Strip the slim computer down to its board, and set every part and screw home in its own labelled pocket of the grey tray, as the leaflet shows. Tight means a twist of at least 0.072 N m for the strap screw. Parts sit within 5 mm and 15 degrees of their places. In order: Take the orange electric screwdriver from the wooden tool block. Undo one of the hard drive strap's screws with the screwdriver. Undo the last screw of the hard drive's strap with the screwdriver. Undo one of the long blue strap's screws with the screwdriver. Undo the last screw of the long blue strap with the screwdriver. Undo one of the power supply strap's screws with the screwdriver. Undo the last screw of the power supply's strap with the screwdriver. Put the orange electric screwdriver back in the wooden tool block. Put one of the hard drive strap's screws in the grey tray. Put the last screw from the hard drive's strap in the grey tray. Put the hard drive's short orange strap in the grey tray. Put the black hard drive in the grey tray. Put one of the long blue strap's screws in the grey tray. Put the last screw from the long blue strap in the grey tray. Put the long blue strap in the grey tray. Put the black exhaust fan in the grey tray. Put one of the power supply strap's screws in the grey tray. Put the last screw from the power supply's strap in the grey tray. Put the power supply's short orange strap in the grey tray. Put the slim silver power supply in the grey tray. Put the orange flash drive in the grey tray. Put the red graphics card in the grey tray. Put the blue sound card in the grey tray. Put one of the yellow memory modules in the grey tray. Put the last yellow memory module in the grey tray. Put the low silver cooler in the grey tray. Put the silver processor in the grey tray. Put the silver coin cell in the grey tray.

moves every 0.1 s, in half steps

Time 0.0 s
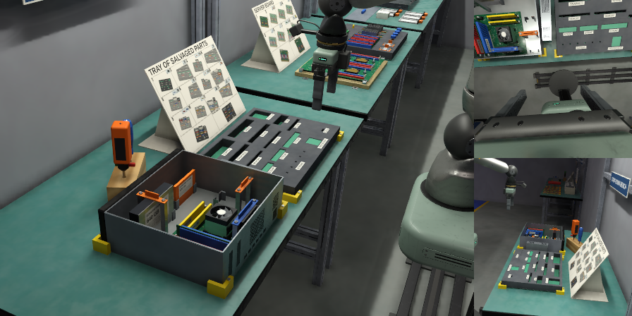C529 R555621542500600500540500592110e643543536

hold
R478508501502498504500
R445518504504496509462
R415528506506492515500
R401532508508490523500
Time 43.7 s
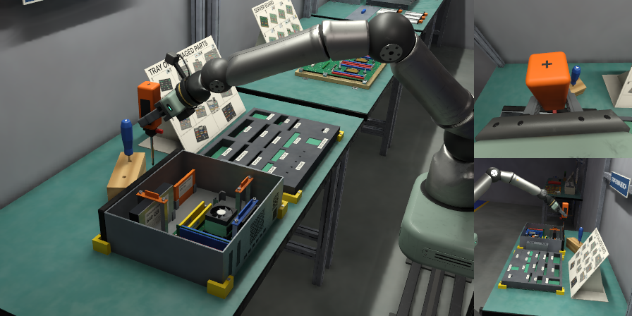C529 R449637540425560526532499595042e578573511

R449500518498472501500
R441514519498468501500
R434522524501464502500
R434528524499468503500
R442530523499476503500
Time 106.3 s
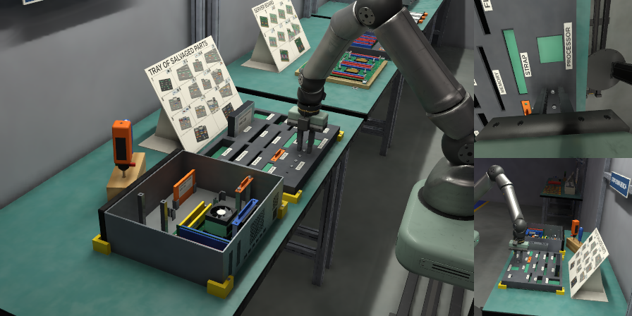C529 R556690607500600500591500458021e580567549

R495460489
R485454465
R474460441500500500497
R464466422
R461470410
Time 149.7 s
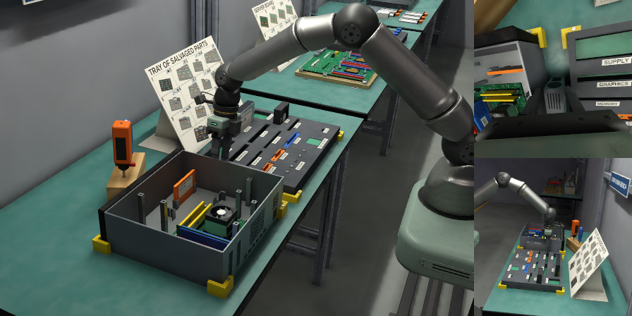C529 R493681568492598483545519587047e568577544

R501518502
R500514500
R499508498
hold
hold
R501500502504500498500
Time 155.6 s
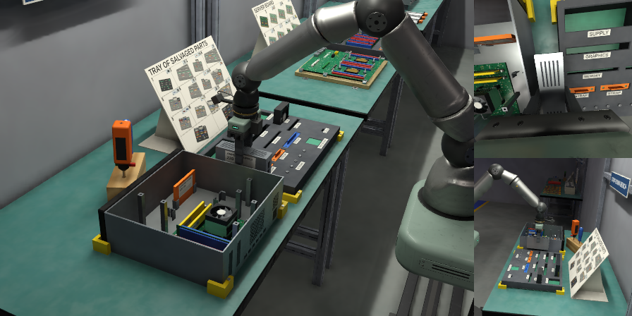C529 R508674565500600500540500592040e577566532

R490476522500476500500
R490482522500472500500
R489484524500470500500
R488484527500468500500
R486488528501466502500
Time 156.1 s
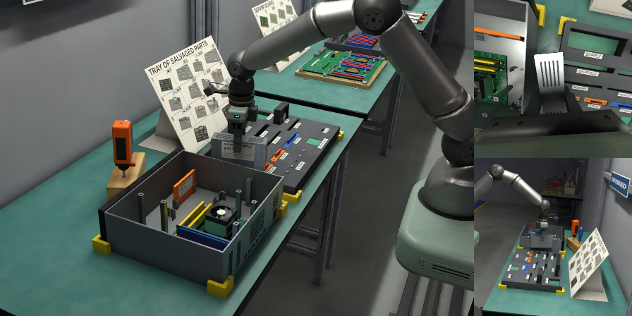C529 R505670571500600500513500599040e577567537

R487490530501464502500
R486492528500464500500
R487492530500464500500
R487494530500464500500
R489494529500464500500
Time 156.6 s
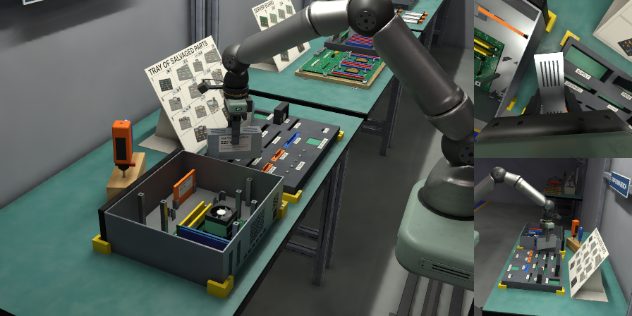C529 R502668579500600500478500598040e575570544

R486496528500464500500
R486498528501466502500
R487498530501466502500
R487498530500464500500
R487496530500464500500
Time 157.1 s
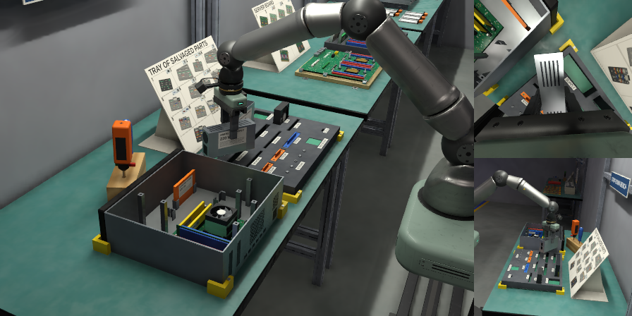C529 R498669587500600500446500584040e573574551

R489498529500464500500
R489498529500464500500
R486498528501464502500
R487500530501464502500
R486500528500464500500
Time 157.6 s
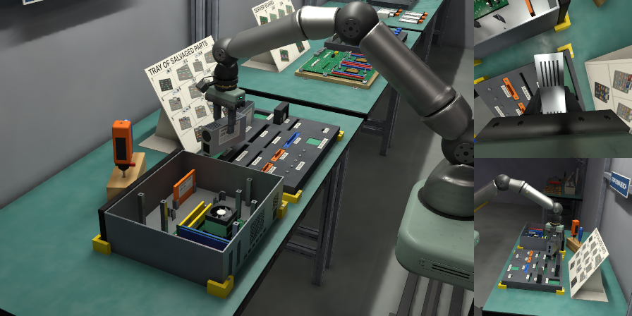C529 R494669595499600500420499561040e571580558

R487502530500466500500
R485504535500474500500
R484510538500484500500
R488522527500492500500
R495528513
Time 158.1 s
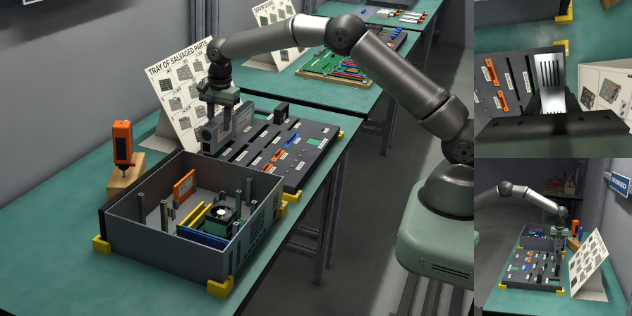C529 R490673604500600499409500542040e567589565

R498516505
hold
hold
hold
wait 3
R502494499
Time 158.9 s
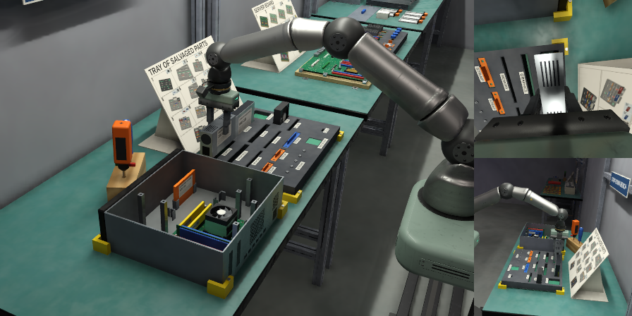C529 R490675605500600500409500542040e567590566

hold
hold
hold
R501502497500498500500
R501508497
R499512498
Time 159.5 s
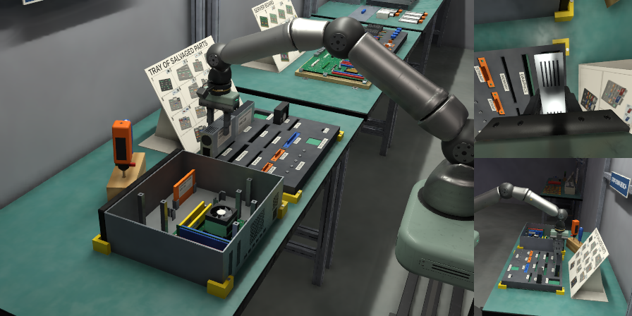C529 R490677604500600500409500542040e567590566

R499512498
R500516500e491506495
R500522500
R500526500
R502524499
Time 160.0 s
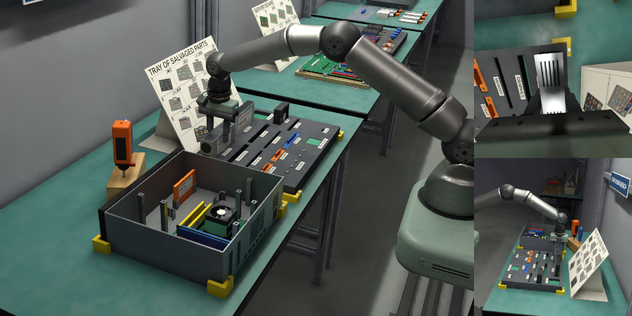C529 R490683604500600500409500542040e565592565

R500512500
hold
hold
R502502499500500500513
hold
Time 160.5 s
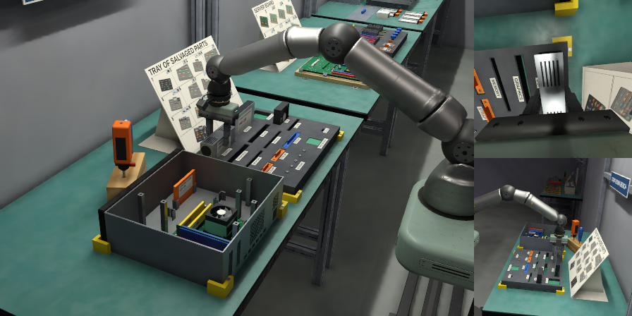C529 R490685604500600500409500542054e564593565

hold
R500500500
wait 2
R500474500
R499448498
R498442494
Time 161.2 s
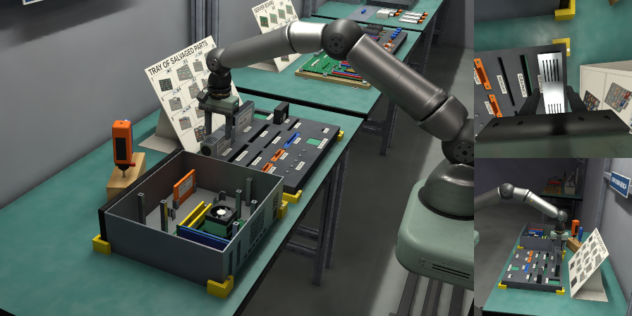C529 R490678604500600500409500542053e566591565

R497456488500504500500
R494474485500512500500
R495488485500518500500
R494494485500526500500
R495492485500530500500
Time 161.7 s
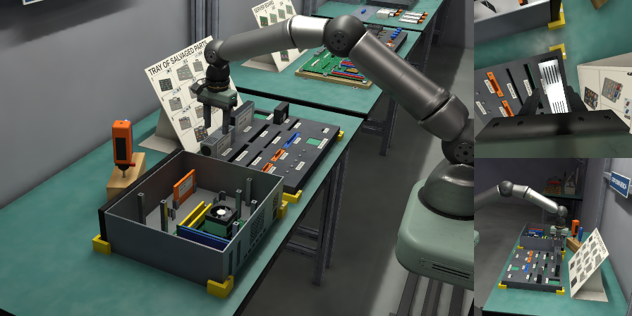C529 R488672600499600500417500556053e566588562

R494494481500534500500
R493496479500536500500
R491494480500536500500
R491496480500538500469
R494496481500538500500
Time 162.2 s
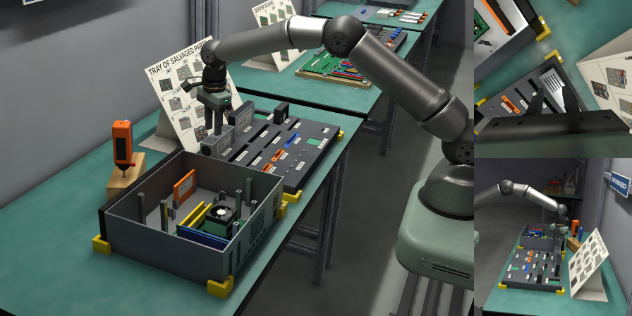C529 R486671595499600500442500581023e565587557

R494496481500536500500
R494498481500536500500
R493498479500538500500
R493498479500538500500
R493498479498536501500
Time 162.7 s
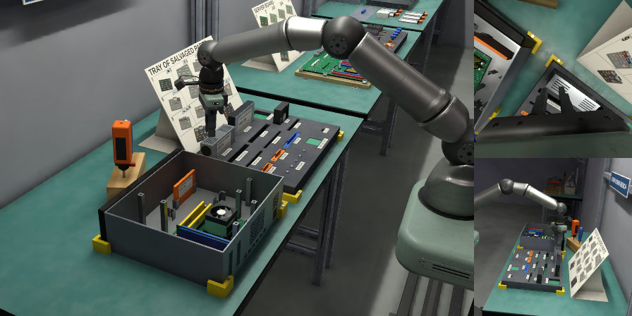C529 R484670589499600500474500597022e563586552

R493498479499536498500
R494498481500538500500
R493498479500536500500
R494498481500536500500
R491498480500538500500
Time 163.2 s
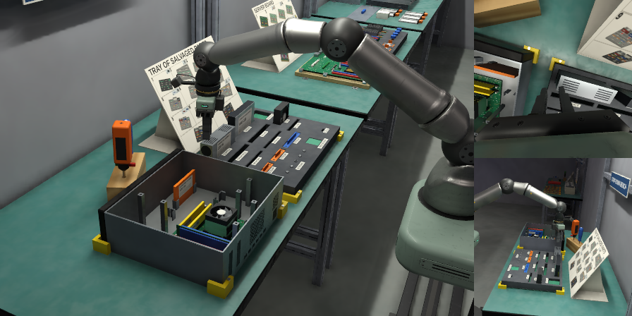C529 R482669583499600500510500600022e562586547

R493498479500538500500
R493498479500536500500
R494500481500536500500
R494500481500536500500
R493498479500536500500
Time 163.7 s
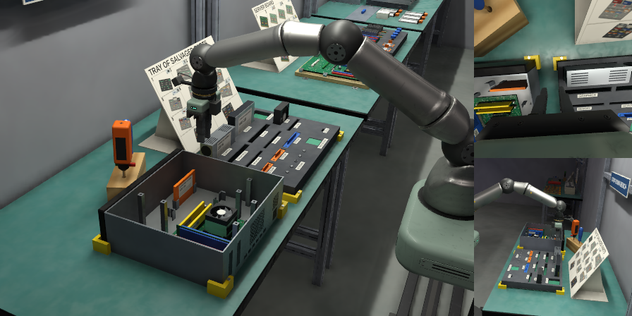C529 R481669578500600500544500590022e561586543

R493498479500538500500
R493500479500538500500
R494500481500536500500
R493498479498536501500
R492498482498538501500e493506479
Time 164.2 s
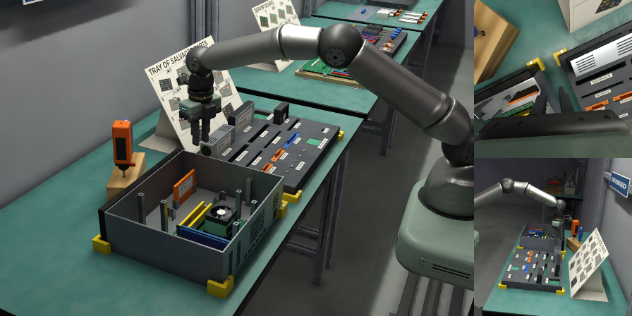C529 R479669572500600500573500568022e559587538

R492498482500538500500
R493500479500536500500
R493500479500536500500
R493500479500536500500
R493500479500536500500
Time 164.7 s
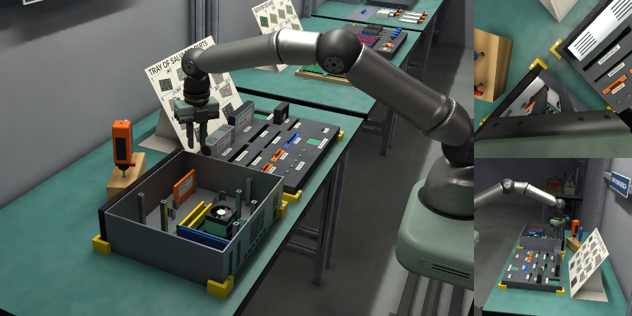C529 R477669566500600500592500539022e558588532

R494500481500538500500
R492500482500538500500
R493500479500536500500
R493500479500536500500
R493502479500536500500
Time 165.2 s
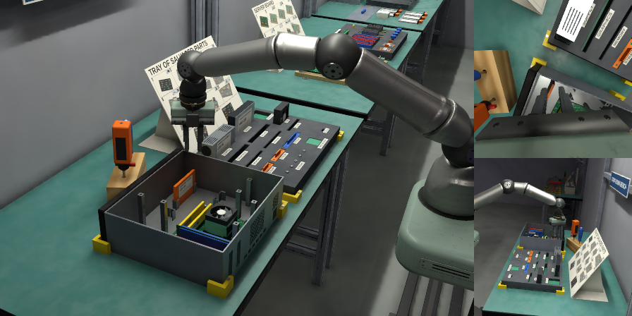C529 R475669561500600500600500504022e557590528

R493502479500538500500
R494502481500538500500
R494502481500536500500
R493504479500536500500
R490504478500536500500
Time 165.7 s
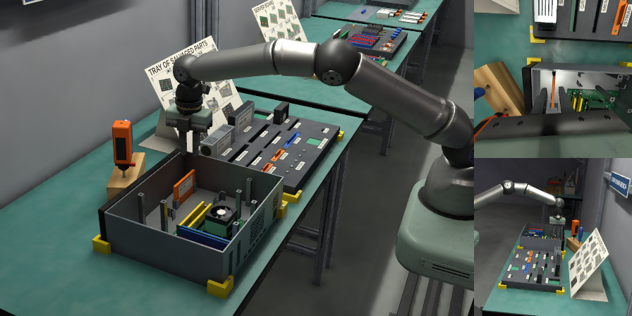C529 R473669555500600500595500468022e556592524

R487512466500526500500
R486522458500514500500
R489532470500506500500
R494536487
R498524496
